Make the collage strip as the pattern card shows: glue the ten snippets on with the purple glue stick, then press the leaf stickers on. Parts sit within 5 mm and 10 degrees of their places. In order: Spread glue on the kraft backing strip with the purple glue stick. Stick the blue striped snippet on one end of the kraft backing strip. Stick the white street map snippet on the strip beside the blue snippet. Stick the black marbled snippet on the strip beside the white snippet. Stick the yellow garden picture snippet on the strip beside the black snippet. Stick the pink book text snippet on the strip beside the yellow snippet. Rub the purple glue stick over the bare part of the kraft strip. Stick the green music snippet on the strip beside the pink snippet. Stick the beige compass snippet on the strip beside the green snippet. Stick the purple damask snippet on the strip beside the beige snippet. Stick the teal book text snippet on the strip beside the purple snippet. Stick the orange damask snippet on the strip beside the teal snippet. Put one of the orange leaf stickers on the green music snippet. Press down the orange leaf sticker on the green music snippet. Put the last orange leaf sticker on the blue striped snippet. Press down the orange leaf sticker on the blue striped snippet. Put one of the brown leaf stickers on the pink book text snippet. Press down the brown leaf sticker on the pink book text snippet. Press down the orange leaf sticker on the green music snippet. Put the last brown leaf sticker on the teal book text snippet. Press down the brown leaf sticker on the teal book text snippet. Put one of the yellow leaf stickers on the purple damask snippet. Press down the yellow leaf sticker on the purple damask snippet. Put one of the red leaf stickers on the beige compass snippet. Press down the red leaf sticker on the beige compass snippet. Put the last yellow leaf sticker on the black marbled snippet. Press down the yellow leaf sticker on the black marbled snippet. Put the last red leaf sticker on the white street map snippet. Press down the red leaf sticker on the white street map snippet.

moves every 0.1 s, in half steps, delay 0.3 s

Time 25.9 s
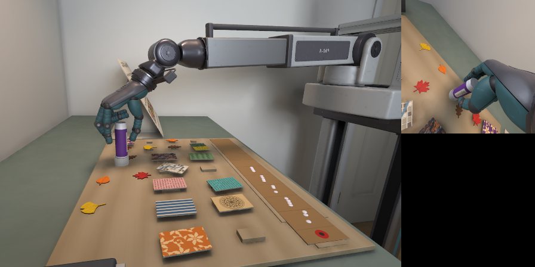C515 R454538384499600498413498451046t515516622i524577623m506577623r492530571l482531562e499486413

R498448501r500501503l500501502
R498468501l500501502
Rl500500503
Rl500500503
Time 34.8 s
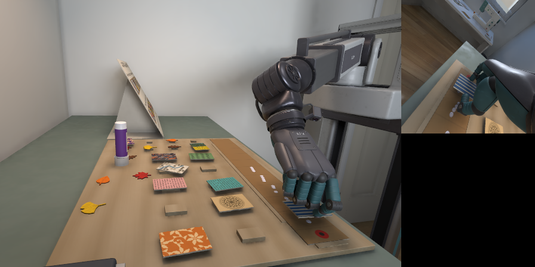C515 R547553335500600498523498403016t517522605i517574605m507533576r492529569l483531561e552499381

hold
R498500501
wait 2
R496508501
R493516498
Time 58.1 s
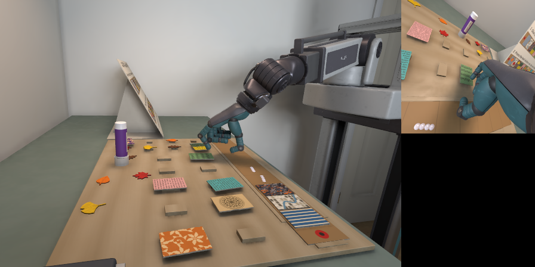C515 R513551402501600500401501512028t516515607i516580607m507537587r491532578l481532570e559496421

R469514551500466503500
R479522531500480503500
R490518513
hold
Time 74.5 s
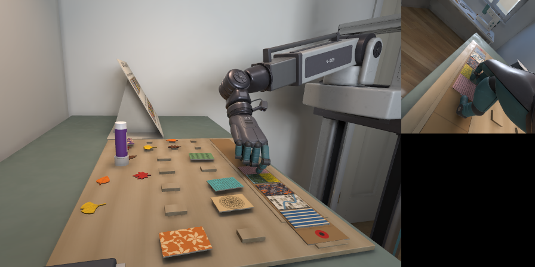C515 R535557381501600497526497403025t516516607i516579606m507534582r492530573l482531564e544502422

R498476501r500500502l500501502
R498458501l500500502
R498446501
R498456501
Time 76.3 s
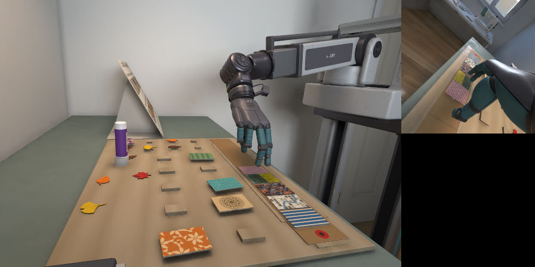C515 R535546382501600497526497403093t516492622i523601620m506599624r492531578l482532570e544493422

Rt499507500i500492502m500492500
Rt500510500i500491503m500489500
Rt500510500i500494502m500489500
Rt500511500i500494502m500489500
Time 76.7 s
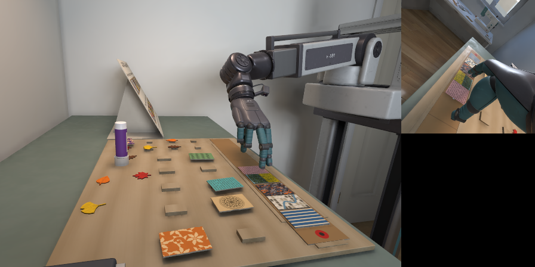C515 R535546382501600497526497403093t515493622i524601620m506602623r492531578l482532570e544493422

Rt500511500i500492501m500489500
Rt500509500i500490501m500495500
Ri500495500m500496500
Rt500499500i500496500
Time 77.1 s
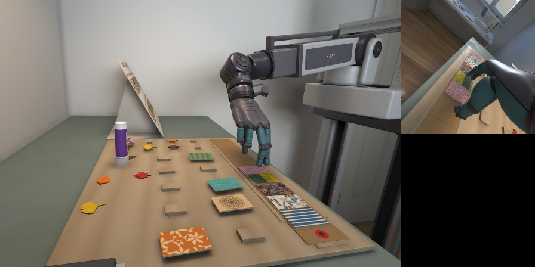C515 R535546382501600497526497403070t515505622i524591622m506589623r492531578l482532570e544493422

Rt500499500
Rt500501500
Rt500506499i500496500m500495499r500500499
Rt500501500i501500500m500499500r499500500
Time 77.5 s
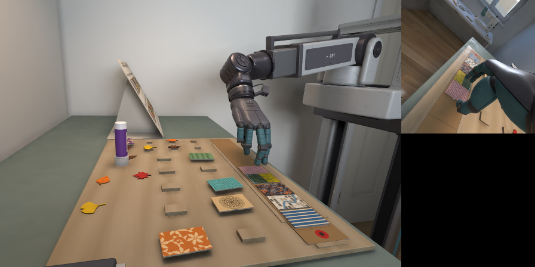C515 R535546382501600497526497403057t515510622i524583623m506583623r492531578l482532570e544493422

Ri500501500
hold
hold
B500503500
B501510500
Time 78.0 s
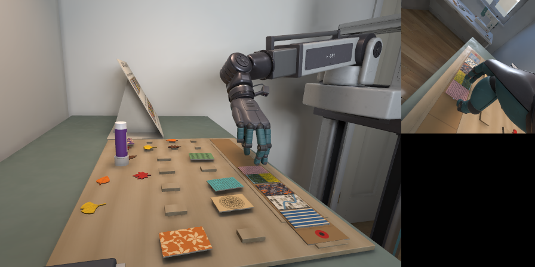C515 R535546382501600497526497403055t515512622i524583623m506582623r491531578l482532570e544493422

B502521500
B504533500
R499500496 B505544500
B505553500
B505559501
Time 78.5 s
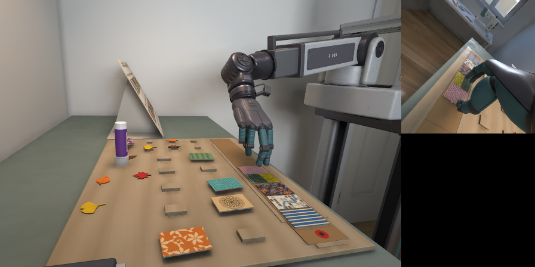C515 R536546377501600497526496403055t515512622i524583623m506582623r491531578l482532570e546493415

B506564501
B507567500
B507568500
B507565500
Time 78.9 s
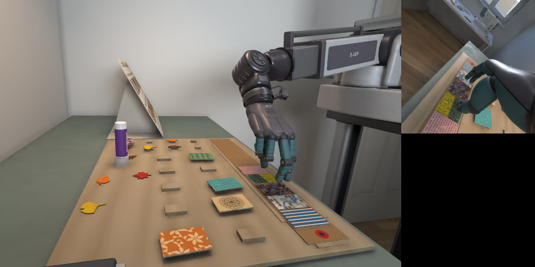C515 R543546354501600497526497403055t515512622i524583623m506582623r491531578l482532570e553493391

B506560500
B505554500
B504546500
B504536500
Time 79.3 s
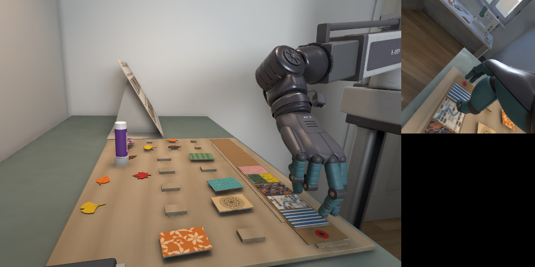C515 R550546327501600497526497403055t515512622i524583623m506582623r491531578l482532570e560493365

B503524500
B501512500
hold
hold
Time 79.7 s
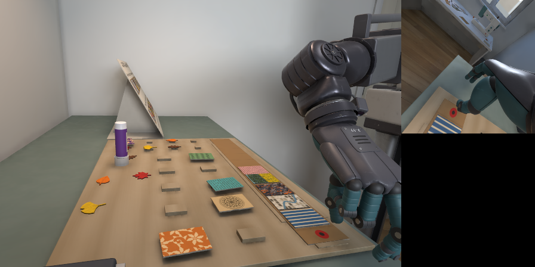C515 R555546310501600497526497403055t515512622i524583623m506582623r491531578l482532570e564493351

hold
hold
R483496510500506500500
R467490525500514500500
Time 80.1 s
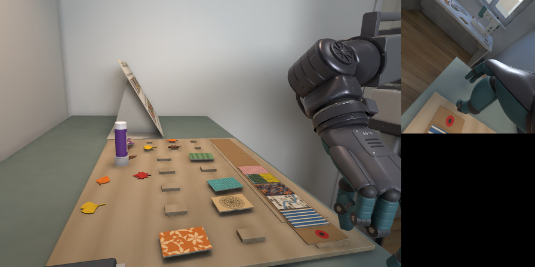C515 R555546309501600497526497403055t515512622i524583623m506582623r491531578l482532570e564493350

R451484537500522500500
R439482546500528500500
R428480554502532499500
R419478562503536500500
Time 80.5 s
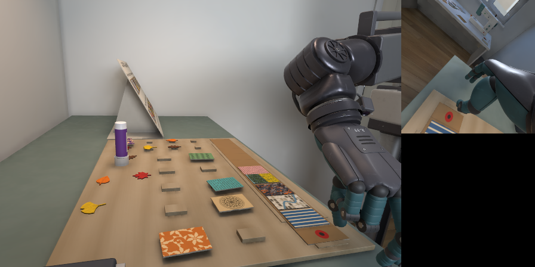C515 R552545311501600497522497402055t515512622i524583623m506582623r491531578l482532570e563492352

R414474565501538502500
R412474566501540502500
R411474565503540500500
R411474565503540500500
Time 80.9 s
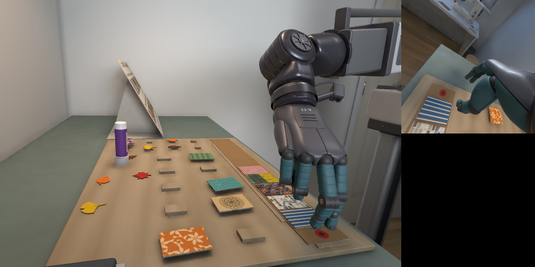C515 R536540323501600497496497400055t515512622i524583623m506582623r491531578l482532570e554488364

R411474565501540502500
R412474566501540502500
R412474566503540500500
R413474564503540500500
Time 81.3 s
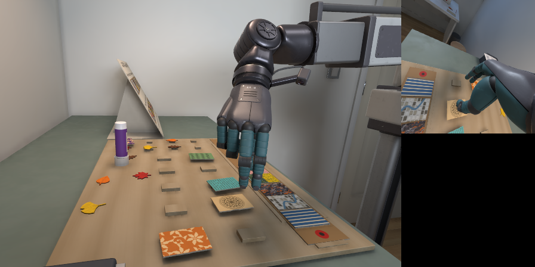C515 R518535336500600498468498405055t515512622i524583623m506582623r491531578l482532570e545483374

R413474564501540502500
R411474565501540502500
R411476565503540500500
R411478565503540500500
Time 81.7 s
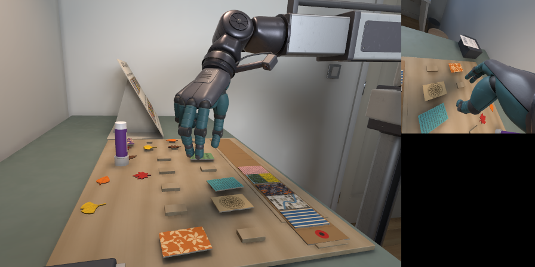C515 R500529350500600499443499418055t515512622i524583623m506582623r491531578l482532570e535478382

R411486565501540502500
R410494566501540502500
R413502564503538500500
R418506560502538499500
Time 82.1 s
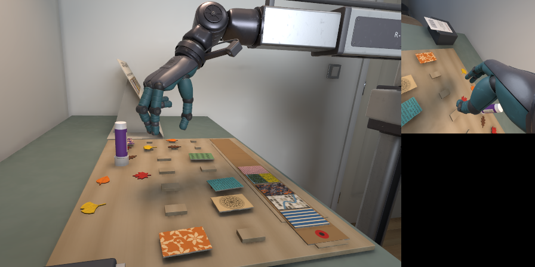C515 R484525361500600499424500435055t515512622i524583623m506582623r491531578l482532570e527475387

R427508553500534500500
R438506544501528502500
R452504536501522502500
R464504525501516502500
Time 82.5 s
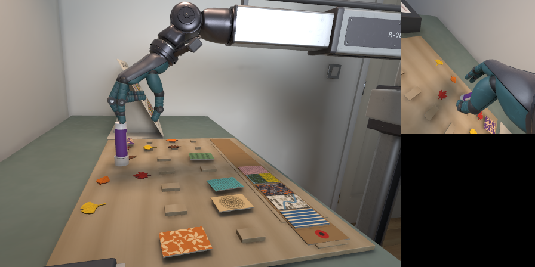C515 R464525376501600499408501461055t515512622i524583623m506582623r491531578l482532570e511475394

R480504513
hold
hold
hold
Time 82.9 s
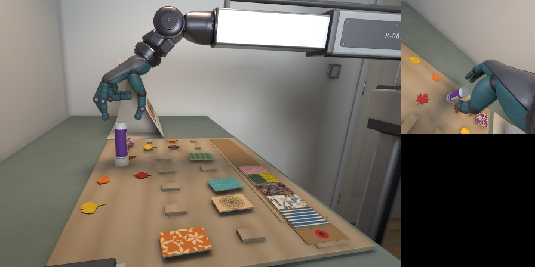C515 R455526382500600499403500475055t515512622i524583623m506582623r491531578l482532570e505476396

hold
hold
hold
R502500499
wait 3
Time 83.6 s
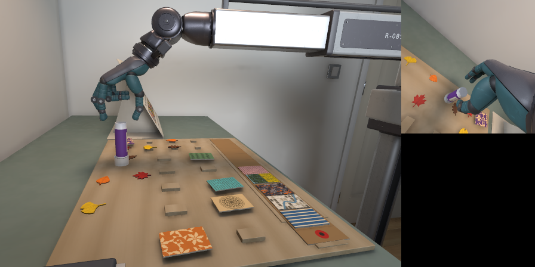C515 R455526382500600500403500475055t515512622i524583623m506582623r491531578l482532570e505476396

R500524503502502499500t500504500i500497500m500496500
R501548504t500508500i500494500m500493500
R501556504t500511500i500491500m500490500
R501550502t500509500i500489500m500489500
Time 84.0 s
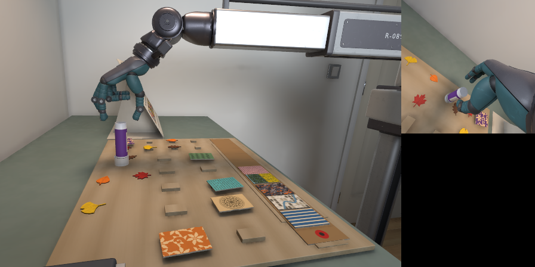C515 R455527382500600500403500475054t515513622i524582623m506581623r491531578l482532570e505477396

R500540500t500506500i500489500m500489500
R500530500i500489500m500489500
R500514500t500505500i500494500m500495500
Rt500507500i500494500m500495500
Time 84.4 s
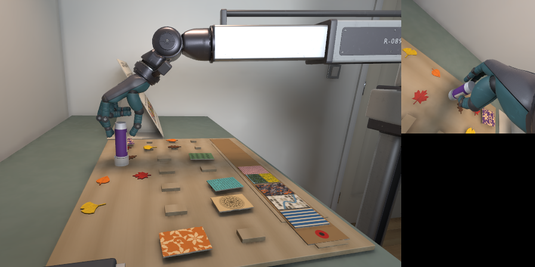C515 R455538383501600500403501475030t515524622i524570623m506568623r491531578l482532570e505486396

R500502500t500507500m500499500
Rt500505498i499496499m500495498r501500498l501500500
Rt501512495i499494498m500491496r501499496l501500497
Rt502519493i498490498m500488495l502499496
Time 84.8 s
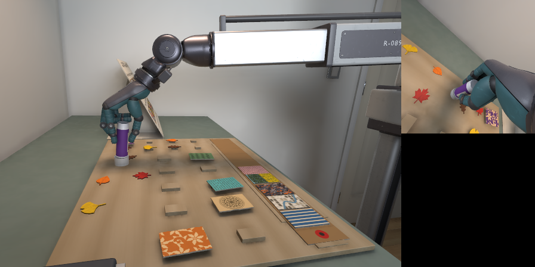C515 R455539383500600500403501475021t515527623i524563623m506563624r491531578l482532570e506488396

R500498500t502516494i499492498m500491496r500499496
R500484500r500499496l502500496
R506468501500498500500t501515495r500499496l501499496
R526462505500490500500r500499496l501499496
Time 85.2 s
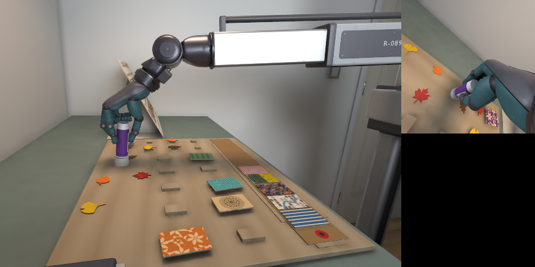C515 R455540383500600500403501475019t516528622i523562623m506562623r492530575l483531566e506488396

R552468509500480500500t501514496i499494499m499493497r500499496l501499496
R575482513500472500500t501515495m499492497r500499496
R588494516499466498500t501517494i499493498m500491496r500499496l500500498
R593500517499462498500t502519494i499492498m500490496r500499496l500500498
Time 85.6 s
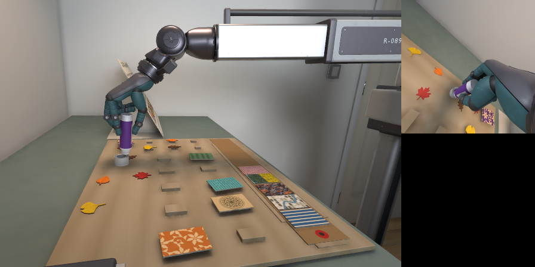C515 R461533384500600501405500469019t515527622i524561623m506562623r492529571l484530561e510482398

R595502516499462498500t502520493i498490497r500500496
R596504517499464498500l500501499
R595504516499464498500l500501499
R595504516499462498500
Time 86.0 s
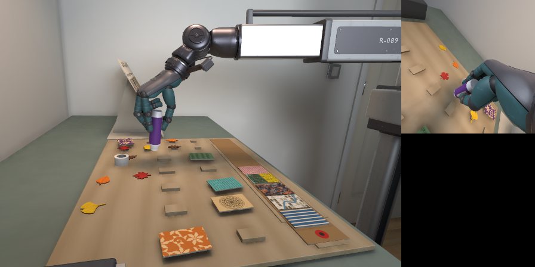C515 R479532387500600501416500446019t516528622i524562623m506562623r492528567l483530558e526481406

R596504517499462498500r500501497
R596504517500462497500
R595502516500462497500
R594502514500462497500
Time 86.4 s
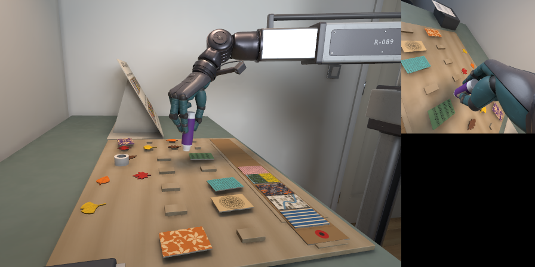C515 R499533391499600500433499426019t516528621i523562623m506562623r492528565l483531557e540482413

R593502517500464497500
R588504516499466498500
R581506514499468498500
R563512510500474497500
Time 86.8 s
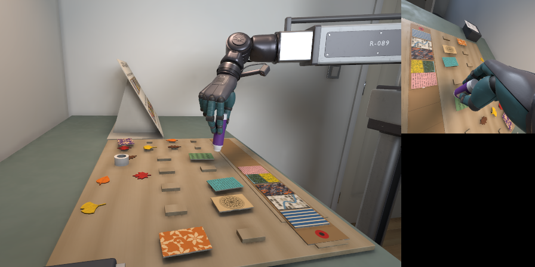C515 R519534394499600500455500411019t516528621i523562623m506562623r492529564l483531556e553482418

R543520507500482497500
R521526504
R506524501500496497500
R498520501
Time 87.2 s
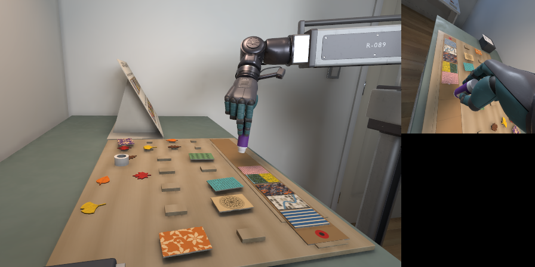C515 R533536397499600500472500404019t516528621i523562623m506562623r492529564l483531556e562484421

R497518500
hold
hold
R498500501
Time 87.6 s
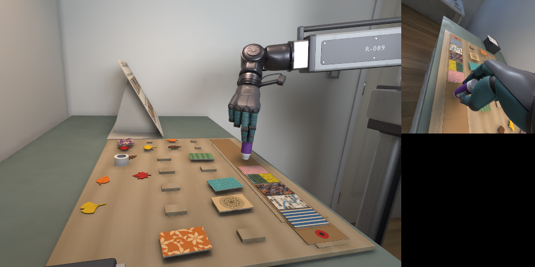C515 R534540397500600500473500404019t516528621i523562623m506562623r492529564l483531556e562487422

hold
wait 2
R496502488
R493504478
R491502472t501519494
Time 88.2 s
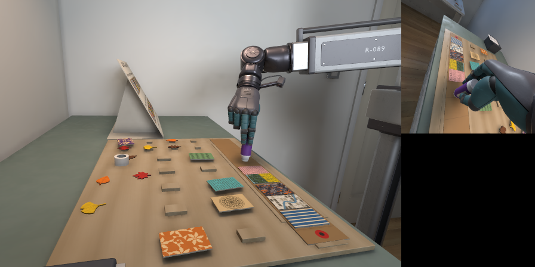C515 R534541397500600500473500404019t516528621i523562623m506562623r492529564l483531556e562488422

R491500472
R492494476t501515495i499492498
R492486486m500491496
R488484511
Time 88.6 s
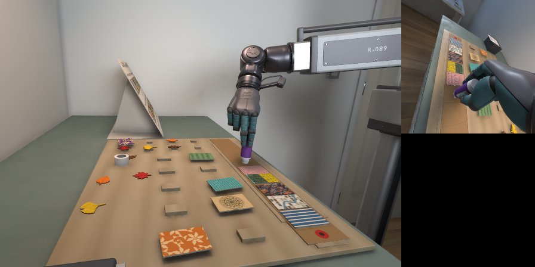C515 R533541392500600500473500404019t515528621i523562623m506562623r492529564l483531556e561488417

R485490536
R484500555
R486506558
R494512545
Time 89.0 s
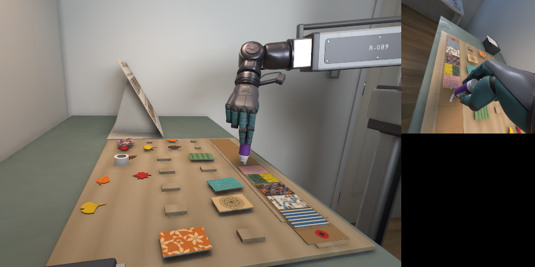C515 R531538393500600500473500404019t516528621i524562623m507562623r492529564l483531556e559486419

R501516527t501517495i498491498m499490496
R506514521
R505506524t501518494m499489495
R506502528i499490497
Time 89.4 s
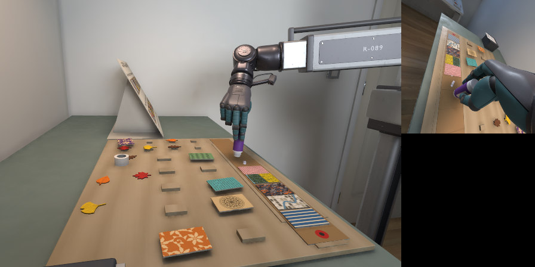C515 R529541403500600500473500404019t516528621i524562623m507562623r492529564l483531556e557488427

R506500528
R505494524t501519494
R501486522
R497484535
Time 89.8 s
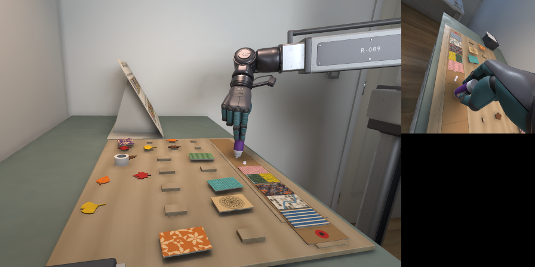C515 R531541408500600500473500404019t515527622i524561623m506561622r492529564l483531556e558488431

R490490550
R485498556
R483506548
R487514525
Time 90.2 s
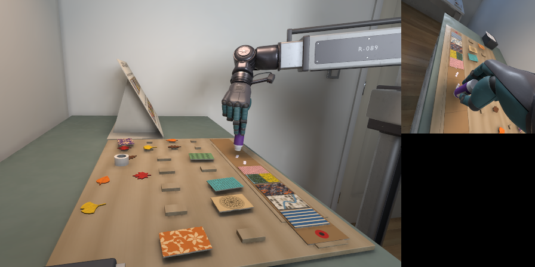C515 R531538415500600500473500404019t515527622i524561622m506561622r492529564l483531556e558486437

R490518497
R493512480
R492504473
R490502470
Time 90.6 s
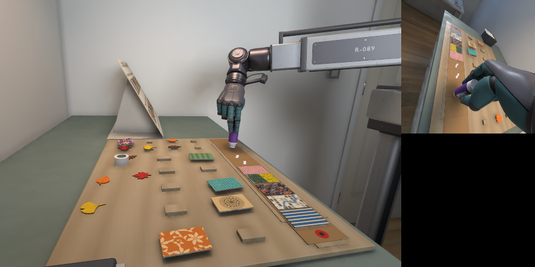C515 R528541421500600500473500404019t515527622i524561622m506561622r492529564l483531556e555488442

R490500470
R492492476
R492486486
R488486511
